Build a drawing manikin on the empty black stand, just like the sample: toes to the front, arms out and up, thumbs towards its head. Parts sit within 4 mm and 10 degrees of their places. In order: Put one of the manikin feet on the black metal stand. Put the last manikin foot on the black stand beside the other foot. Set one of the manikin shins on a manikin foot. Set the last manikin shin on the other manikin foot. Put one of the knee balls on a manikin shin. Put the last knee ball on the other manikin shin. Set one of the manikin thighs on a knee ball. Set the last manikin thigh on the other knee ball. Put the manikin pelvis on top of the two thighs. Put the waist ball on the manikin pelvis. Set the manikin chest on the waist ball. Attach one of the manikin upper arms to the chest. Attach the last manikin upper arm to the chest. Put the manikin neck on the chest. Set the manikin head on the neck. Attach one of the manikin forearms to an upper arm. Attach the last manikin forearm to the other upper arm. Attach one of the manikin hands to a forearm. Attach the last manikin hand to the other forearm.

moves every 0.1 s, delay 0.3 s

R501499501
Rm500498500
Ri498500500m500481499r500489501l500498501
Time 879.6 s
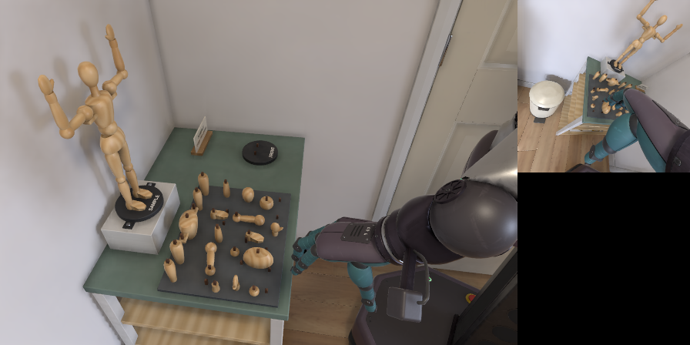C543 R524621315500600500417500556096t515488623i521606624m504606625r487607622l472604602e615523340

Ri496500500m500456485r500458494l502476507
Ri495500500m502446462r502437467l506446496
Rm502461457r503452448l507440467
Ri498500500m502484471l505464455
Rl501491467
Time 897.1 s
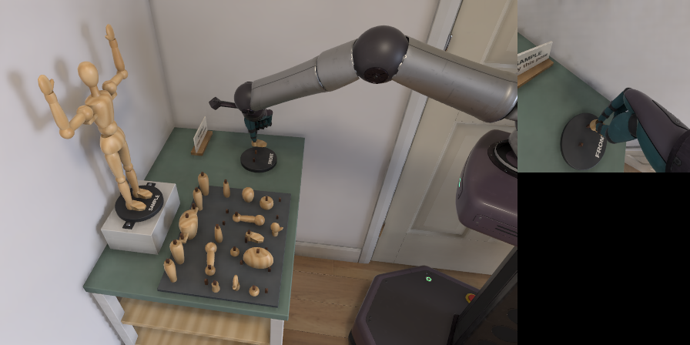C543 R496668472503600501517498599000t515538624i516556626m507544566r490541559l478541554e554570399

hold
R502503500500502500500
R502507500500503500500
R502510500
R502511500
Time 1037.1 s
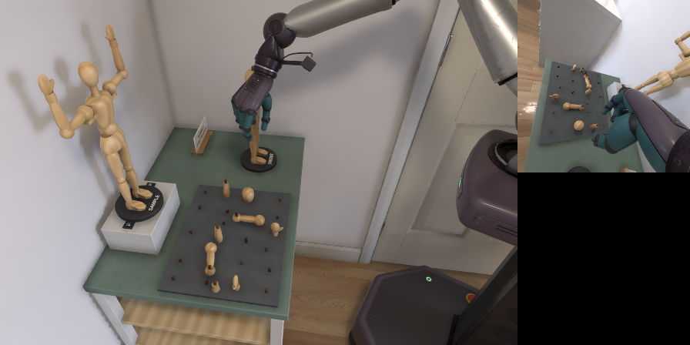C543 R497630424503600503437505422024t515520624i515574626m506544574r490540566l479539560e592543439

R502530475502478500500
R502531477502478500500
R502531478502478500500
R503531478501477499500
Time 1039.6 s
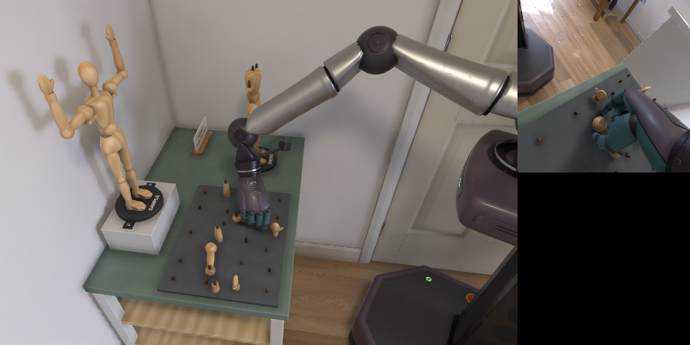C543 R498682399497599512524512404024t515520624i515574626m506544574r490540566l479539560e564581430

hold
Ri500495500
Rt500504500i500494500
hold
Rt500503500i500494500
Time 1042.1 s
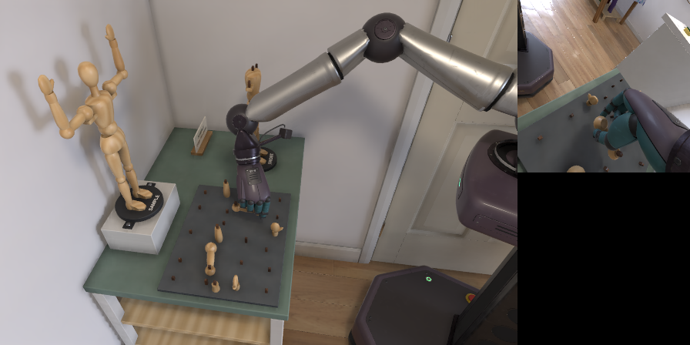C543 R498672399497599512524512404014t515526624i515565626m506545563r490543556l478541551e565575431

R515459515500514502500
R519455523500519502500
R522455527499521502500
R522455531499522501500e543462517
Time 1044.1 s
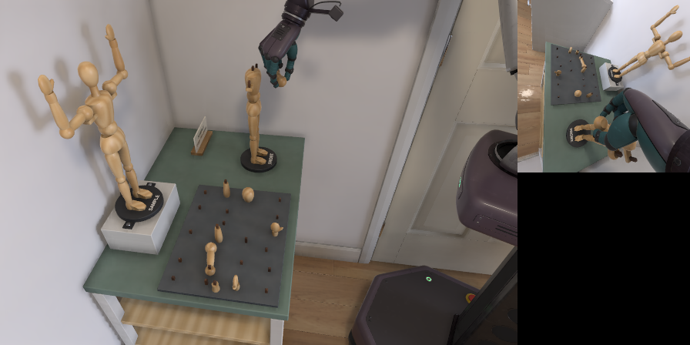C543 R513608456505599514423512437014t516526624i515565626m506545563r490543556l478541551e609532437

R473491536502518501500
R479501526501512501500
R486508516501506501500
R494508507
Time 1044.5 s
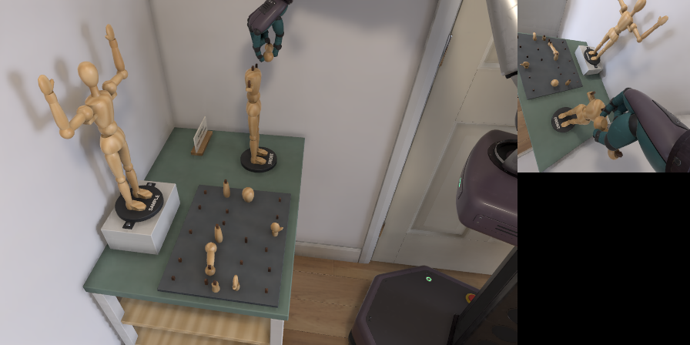C543 R504599472507599514409513460014t516526624i515565626m506545563r490543556l478541551e601536438

R499504502501501500500
R501500500
hold
hold
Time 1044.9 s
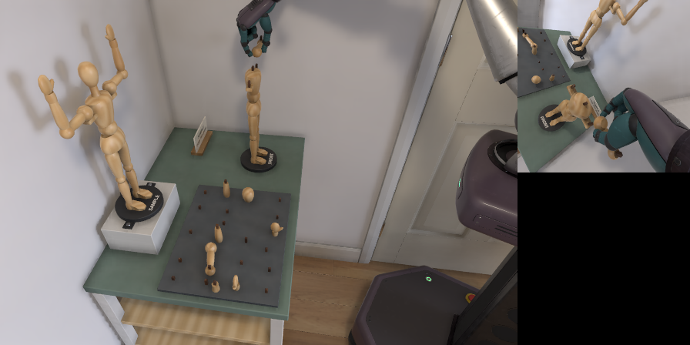C543 R498601480508599514405512470014t516526624i515565626m506545563r490543556l478541551e595542439

hold
R501504500501499500500
R501508500502498500500
R501511500
R501511499
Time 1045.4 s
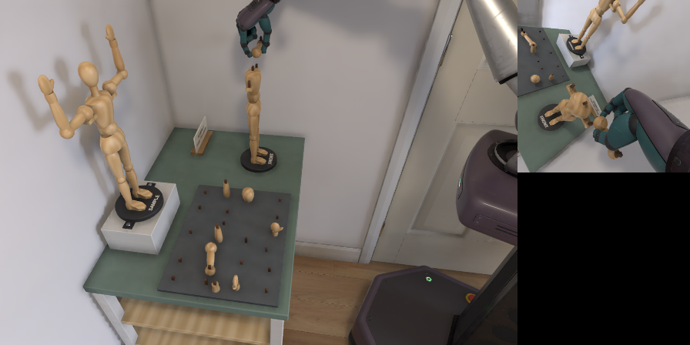C543 R497601480509599515405513471014t516526624i515565626m506545563r490543556l478541551e594542439

R501509499501500501500
R501507499
R502505500
R501504500500500500500
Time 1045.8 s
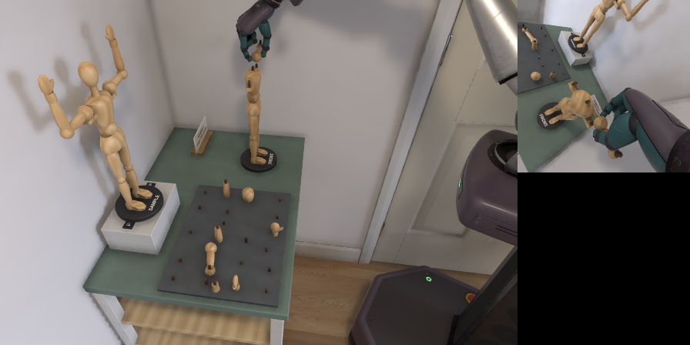C543 R497605480509598516406513469014t516526624i515565626m506545563r490543556l478541551e594542439

R501503500
hold
hold
hold
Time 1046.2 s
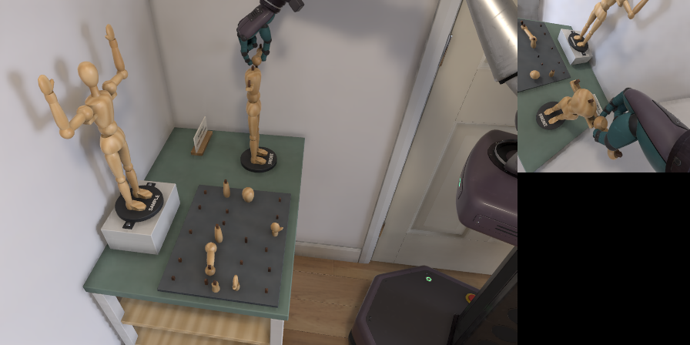C543 R497607480508598517406513469014t516526624i515565626m506545563r490543556l478541551e595542440

hold
R501502499
R501504499
R501506499
R501507500
R501506500500498500500
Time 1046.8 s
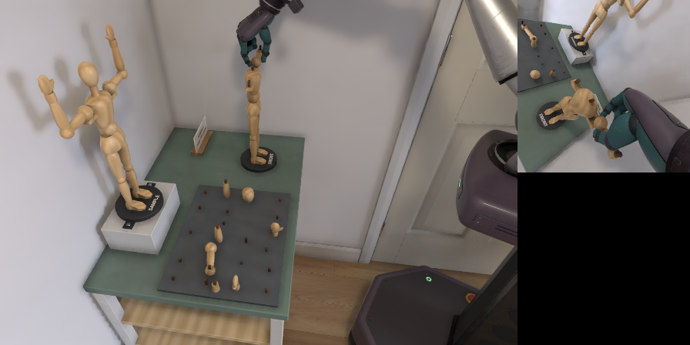C543 R497608480508598517406513469014t516526624i515565626m506545563r490543556l478541551e595543440

R500505500500496500500t500507498i500493498
R500502500500496500500t500502500i500498500
Rt500499500i500501500
Rt500497500i500503500
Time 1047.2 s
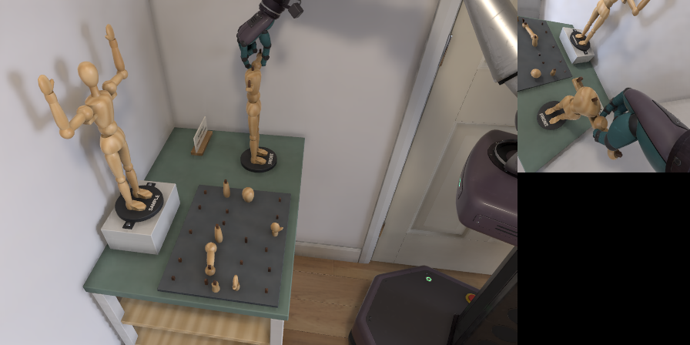C543 R497611480508598517406513468014t516526624i515565626m506545563r490543556l478541551e595543440

Rt500495500i500505500
Rt500493500i500508500m500498503r500498504l500499503
Rt500497500m500499506r500499504
Ri500503500m500500506r500498507l501498506
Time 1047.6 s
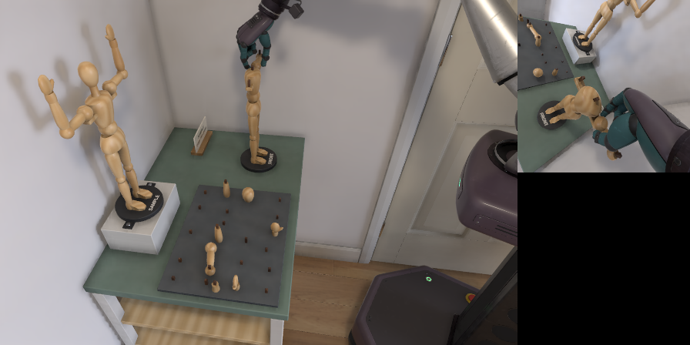C543 R497611480508598517407513465018t515524624i515568626m506545563r490543556l478541551e594545441

Rm500500506l501499503
Rm500500505r500500503
Rm500500502r500500502l500500502
Rm500500502r500500502l500500503
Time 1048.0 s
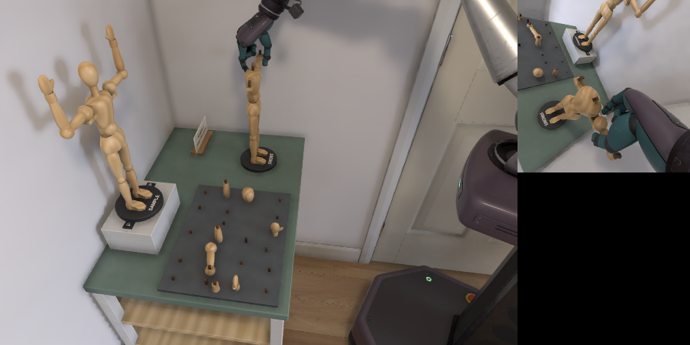C543 R497611480508598517407513465025t515519624i515574626m506544569r490540562l479539556e594545441

Rm500500502r500500502l500500502
Ri500499499l500500502
hold
hold
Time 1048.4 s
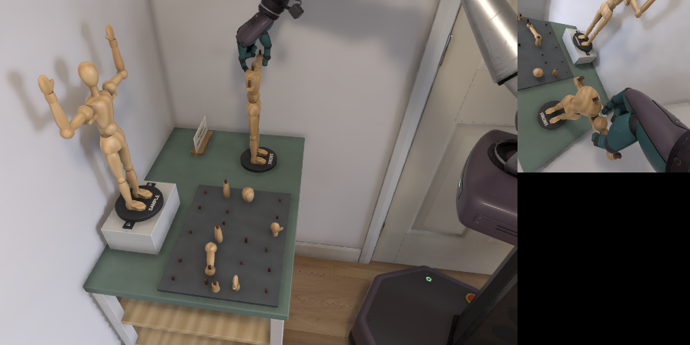C543 R497611480508598517407513465024t515520624i515575626m506543573r490540565l478539559e594545441

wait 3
R501499499
hold
hold
R501495499
R501489499
R501482499
R501477498
R502472491
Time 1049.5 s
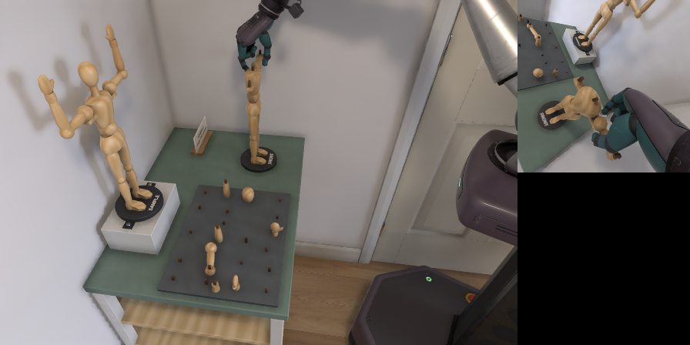C543 R497611480508598517407513465024t515520624i515574625m506544574r490540566l478539560e594544441

R502471480500501501500
R502481462501502502500
R501494447501504502500
R499508438501504502500
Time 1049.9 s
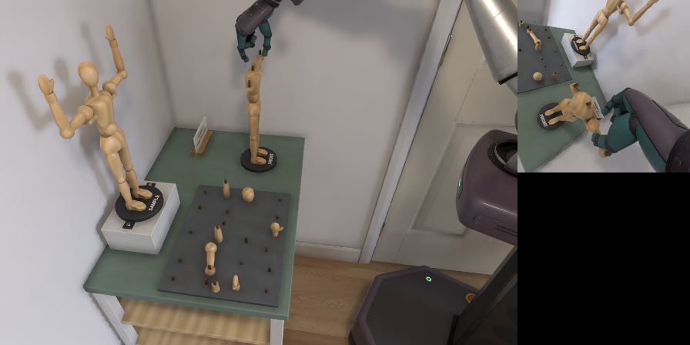C543 R497602478507598517407513466024t515520624i515574625m506544574r490540566l478539560e594542439

R496516437501504502500
R494523439501504503500
R493526441501504503500
R491529442501504502500
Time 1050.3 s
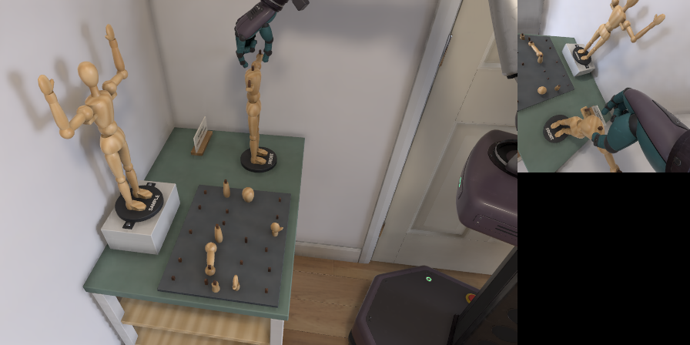C543 R497601459506598518405511470024t515520624i515574625m506544574r490540566l478539560e599531431

R490530444501504502500
R488532445501504502500
R487534447502504503500
R485535447502504503500
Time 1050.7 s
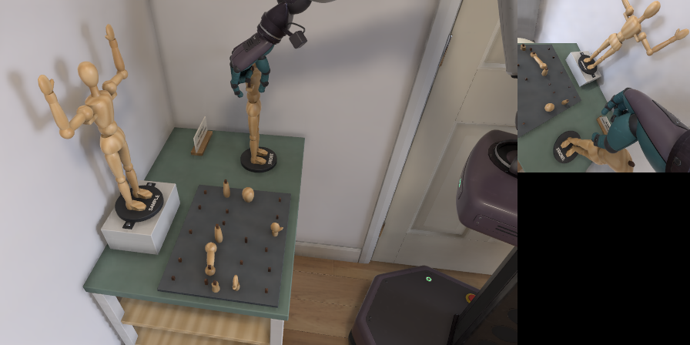C543 R493611438504598519404509475024t515520624i515574625m506544574r490540566l478539560e598526421

R484536448501504503500
R483537450501504502500
R483539452502504502500
R482540453502504502500
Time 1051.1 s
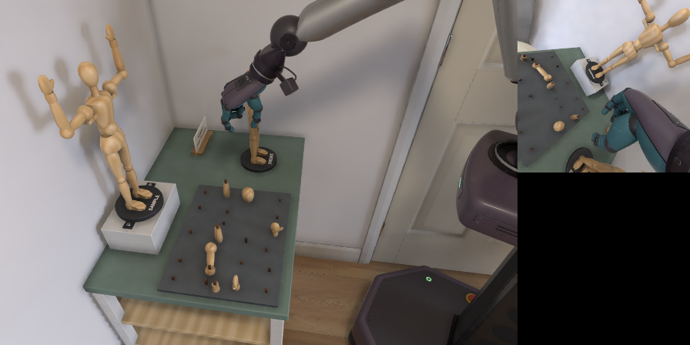C543 R488624419502598521402507480024t515520624i515574625m506544574r490540566l478539560e591526411

R481540454502504503500
R480542456502504503500
R479544458502504503500
R479546461502504503500
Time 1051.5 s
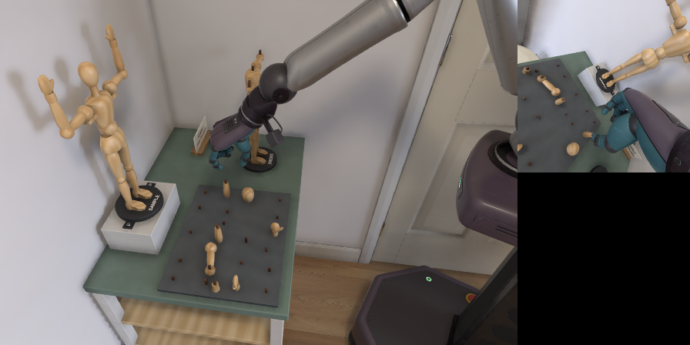C543 R481638401501597522401505485024t515520624i515574625m506544574r490540566l478539560e579531396

R479547464501504503500
R482547470501504502500
R485545477502503502500
R491537485
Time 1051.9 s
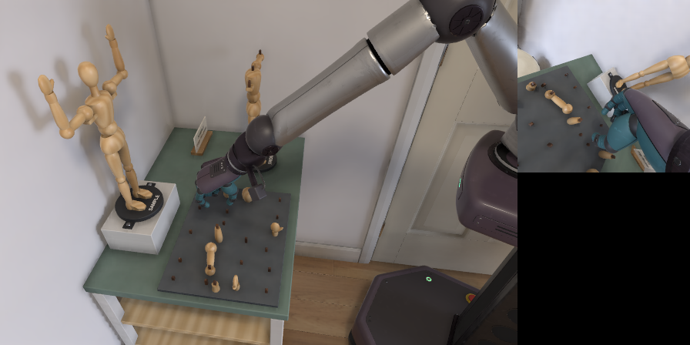C543 R473655386500597524400502491024t515520624i515574625m506544574r490540566l478539560e567542377

R496527492
R499514497500501501500
hold
hold
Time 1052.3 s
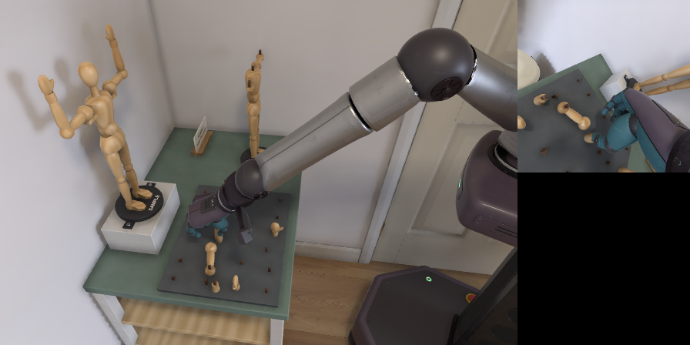C543 R467670378499597526400501494024t515520624i515574625m506544574r490540566l478539560e560558363

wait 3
R501499501
hold
R501499501
R502499501
hold
hold
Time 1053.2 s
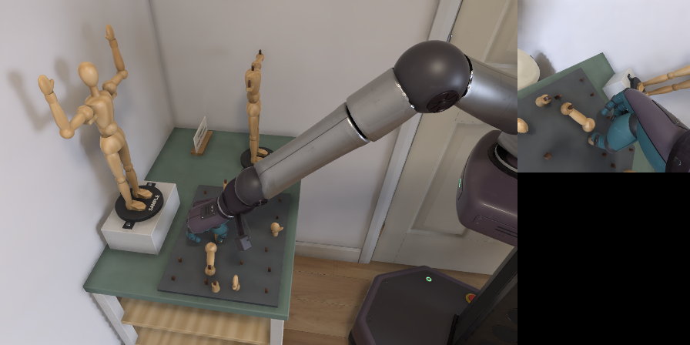C543 R467673378499597526400500495024t515520624i515574625m506544574r490540566l478539560e559561361

hold
R501506500
R501514500
R501520500
R501520500
R501516500
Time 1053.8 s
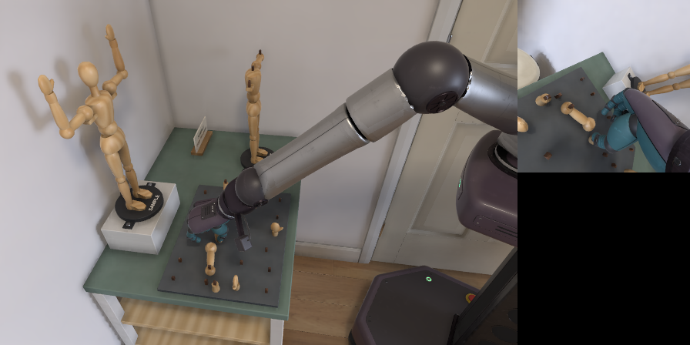C543 R467674378499597526400500495024t515520624i515574625m506544574r490540566l478539560e559562361

R501511500
R501506500
hold
hold
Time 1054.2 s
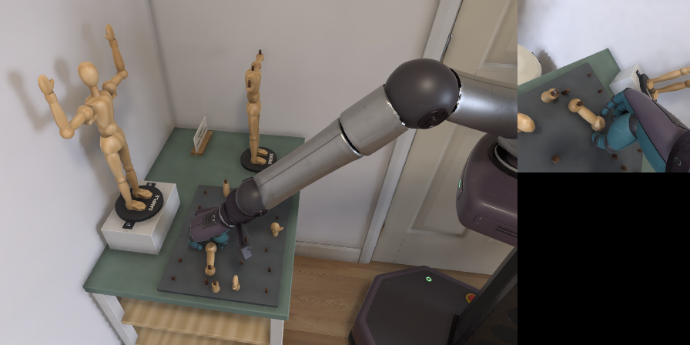C543 R467681378499597526400500495024t515520624i515574625m506544574r490540566l478539560e557567360

Rt500505500i500496500
hold
Rt500505500
Rt500504500i500496500
Rt500504500
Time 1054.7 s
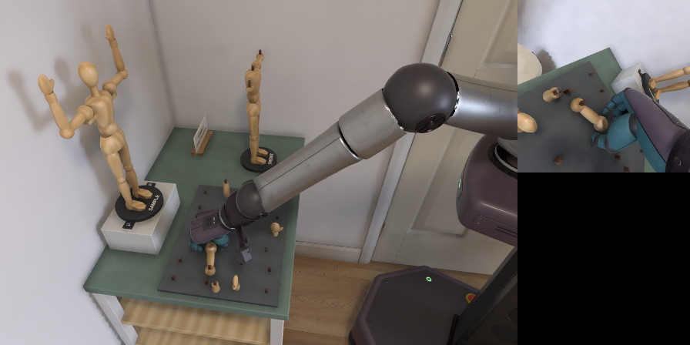C543 R467682378499597526400500495022t515521624i515573625m506544574r490540566l478539560e557569360

Rt500504500i500496500
Rt500501500i500499500
R501498501t500505499i500495499m500500499r500500499l501500499
R501497501t500508498i501492498m500500497r500500497l501500497
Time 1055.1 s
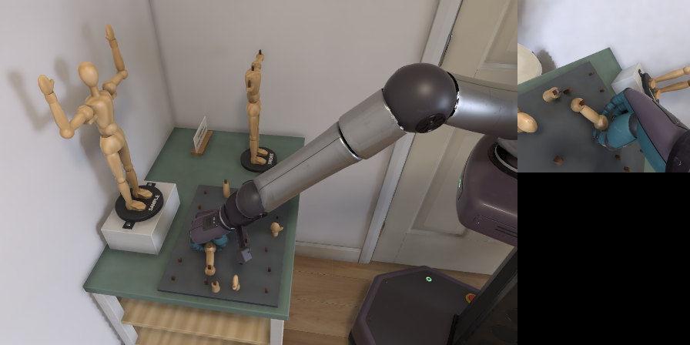C543 R467682378499597526400500495015t515526625i515569625m506544574r490540566l478539560e557569360

R501494501
R501491500t501509498i501492498m500500497r500500497l501500497
R501485500m500500497r500500497
R501481500m500500497r500500497l500500498
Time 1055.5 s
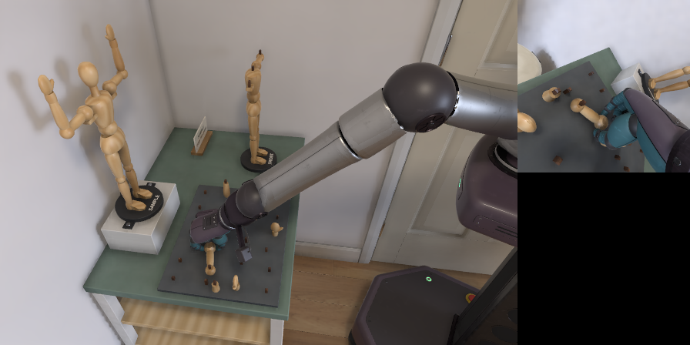C543 R467682378499597526400500495013t515528624i515567625m506544573r490540565l479539559e557568360

R502477500m500500497r500500497l500500498
R502477500
R501483500m500500497r500501497l500501498
hold
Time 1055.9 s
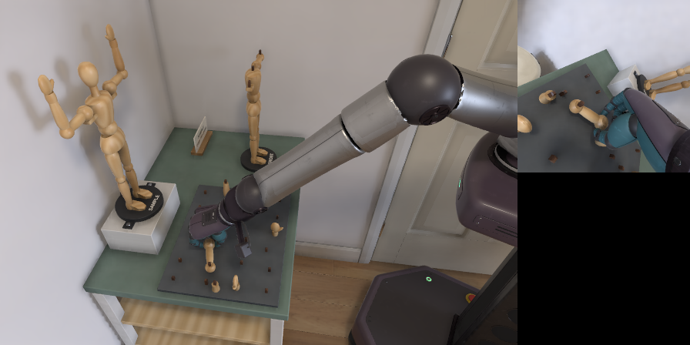C543 R467678378499597526400500495012t515528624i515567625m506544569r490540561l479539555e558565360

Rm500500497l500501498
Rm500501498r499501499
hold
R502497501
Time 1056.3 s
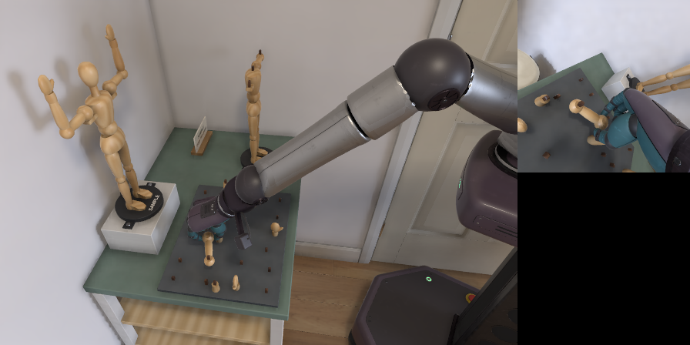C543 R467672378499597526400500495013t515528624i515567625m506544565r491541558l479540553e559561361

R502489503m500501499r500501499l500501499
R504478507
R506466516499502500500
R510458525498504500500
R512453533498505500500
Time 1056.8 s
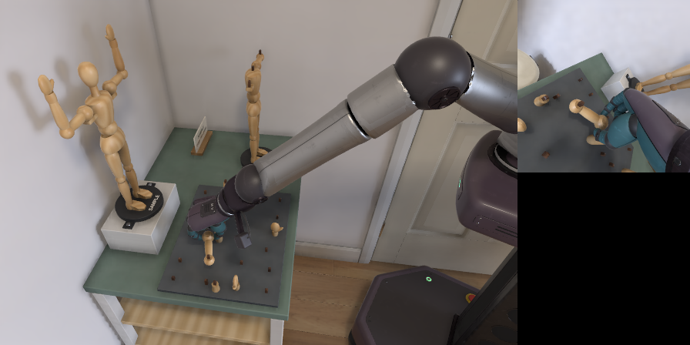C543 R467671378499597526400500495013t515528624i515567625m506545563r490542556l478541551e560560362

R514451538498506501500
R515452541498506501500
R516453543498506500500
R516454545499505500500
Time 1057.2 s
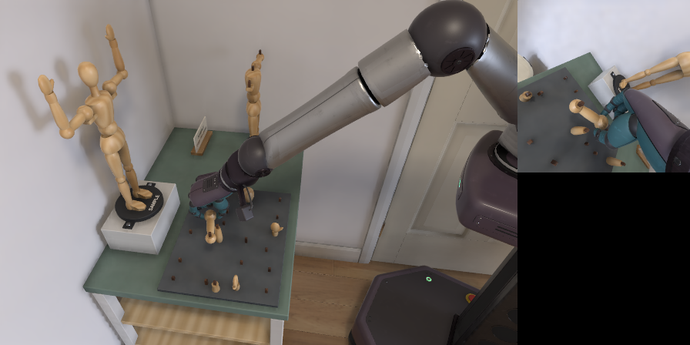C543 R470657386499597525400500498013t515528624i515567625m506546563r490542556l478542551e564548368

R516455546499505500500
R517456546498505500500
R517458547498506500500
R517458548498506501500
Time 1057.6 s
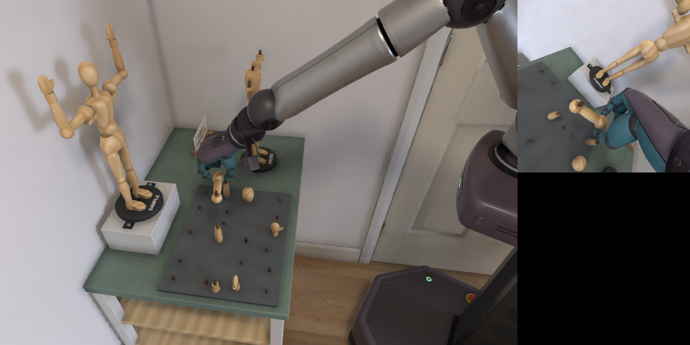C543 R475640401500597522400499506013t515528624i515567625m506546563r490542556l478542551e572536379

R518459548498506501500
R518459549498506501500
R518460550499505500500
R518462550499505500500
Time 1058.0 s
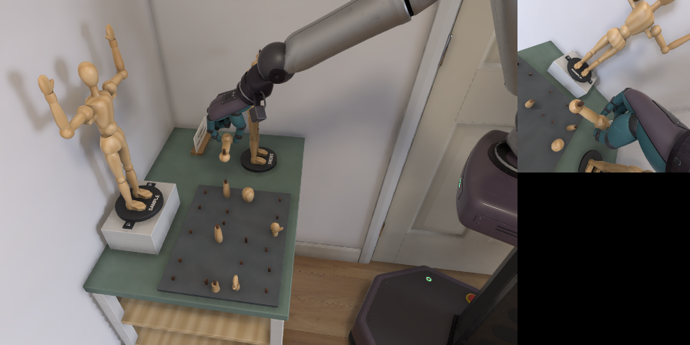C543 R480625418501598520401498513013t515528624i515567625m506546563r490542556l478542551e581528390

R518464550498505501500
R518468549498506501500
R516473545499505501500
R513484535499503500500
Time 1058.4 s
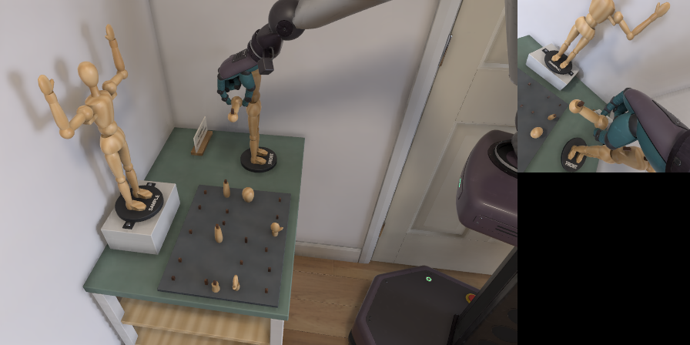C543 R486611436502598519402498520013t515528624i515567625m506546563r490542556l478542551e590523399

R510493525
R506499514500501500500
hold
hold
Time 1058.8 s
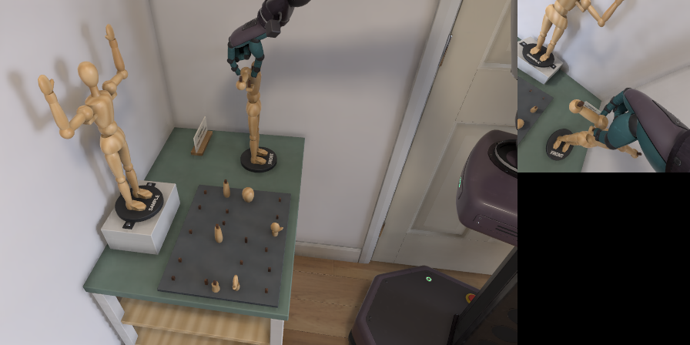C543 R492601452502599517403498525013t515528624i515567625m506546563r490542556l478542551e595521405

hold
hold
hold
R501504500499500501500
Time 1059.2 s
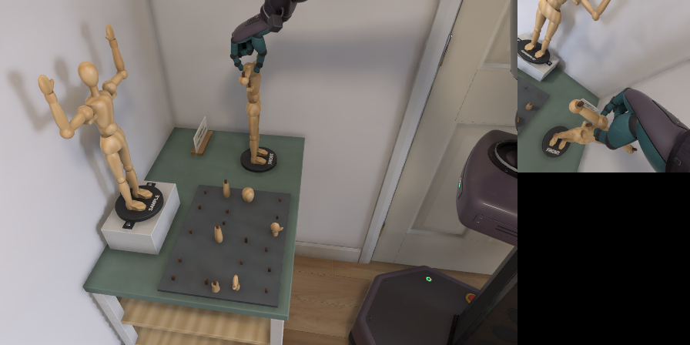C543 R493601456502599517404498526013t515528624i515567625m506546563r490542556l478542551e595522407

R502508500
R502511501499501500500
R502510501499501500500
R501509500
R501507500
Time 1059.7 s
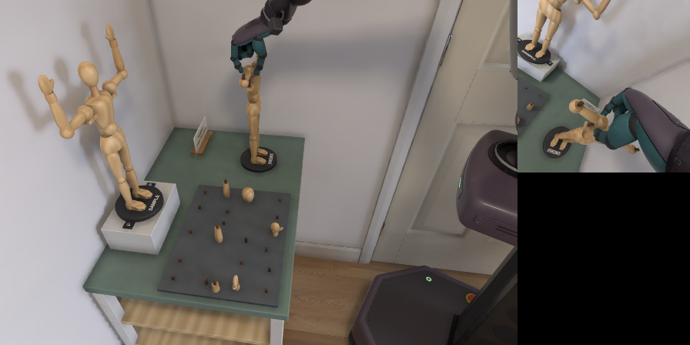C543 R493603456502599516404498526013t515528624i515567625m506546563r490542556l478542551e595522407

R501506500
R502505500
R502503500
hold
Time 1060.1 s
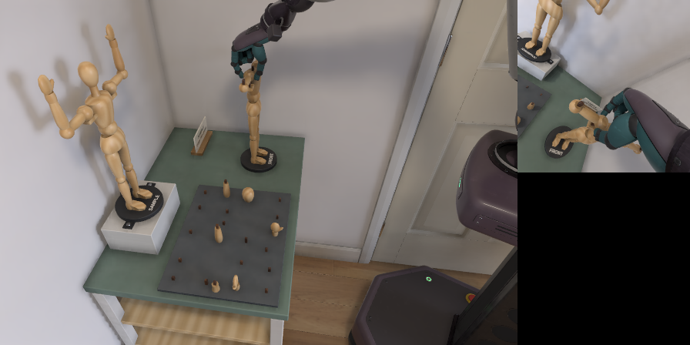C543 R493607456502599515404498527013t515528624i515567625m506546563r490542556l478542551e594523408

hold
R501501500
R501504500
R501506500
R502506500500499500500
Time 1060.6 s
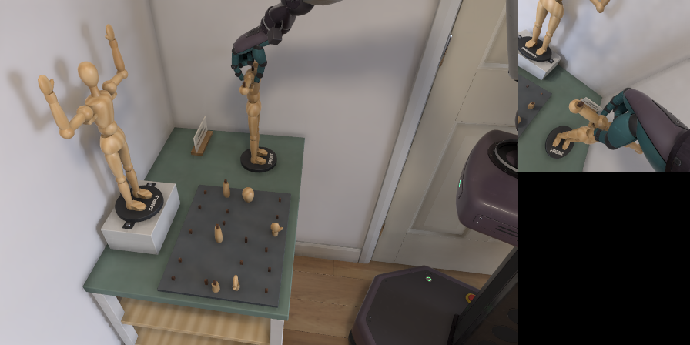C543 R493608456502599515404498527013t515528624i515567625m506546563r490542556l478542551e593523408

R502505500500497500500
R503504500500496500500t501506499i500494499
R503503500500496501500t500502500i500498500
Rt500499500i500501500
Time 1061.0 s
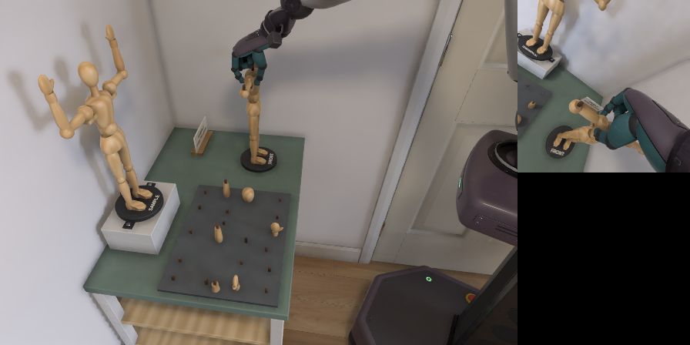C543 R493610456502599515404498526013t515528624i515567625m506546563r490542556l478542551e593523408

Rt500497500i501503500
R501499500500500500500t500495500i500505500
Rt500493500i500506500m500499505r500500503l500498504
Rt500495500i500503500m500499506r500499504l500499503
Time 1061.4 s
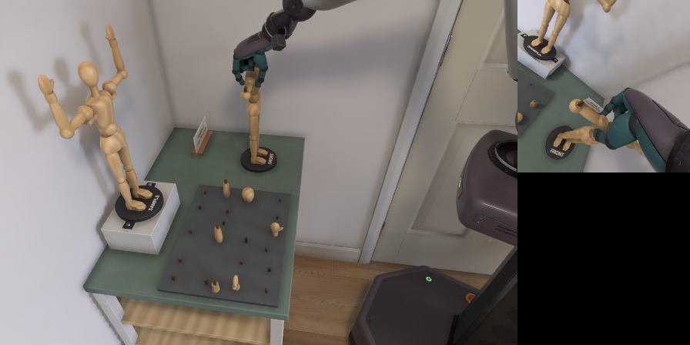C543 R493611456501599515403497522015t515527625i515569625m506546563r490542556l478542551e594524411

Rm500500506r500498507l501498506
Rm500500506r500500504
Rm500499505r500500503l500500503
Rm500499504r500500502l500500502
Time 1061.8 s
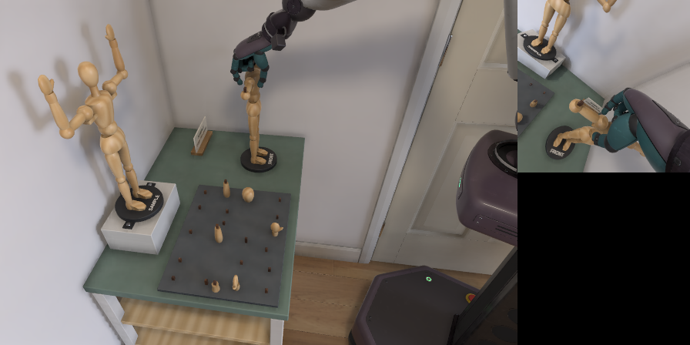C543 R493611456501599515403498522024t515520625i515574625m506544568r490542559l478540554e594524410

Rr500500502
Rr500500502
Rr500499501l501500501
Rr500499501
hold
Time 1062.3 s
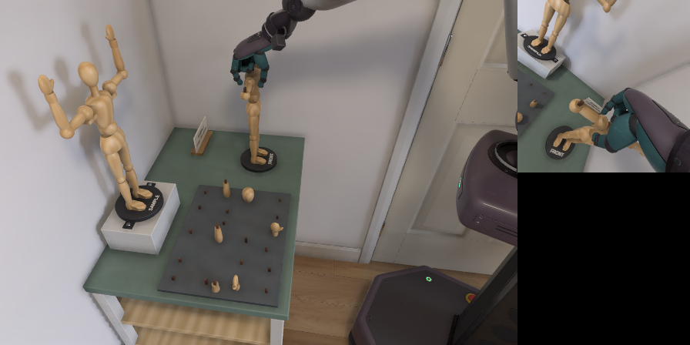C543 R493611456501599515403498523024t515520625i515574625m506544574r490541565l478539559e594524410

R502500500
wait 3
R501494500
R501489500
R501482500
R501479498
